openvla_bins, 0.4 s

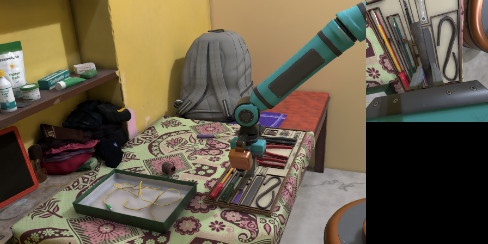R 226 174 1295, 8 93 36, 90 10 -43, 22. Base. Camera 725, -8 -93 -36

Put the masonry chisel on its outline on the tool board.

133 150 133 128 128 128 0 128 128 128
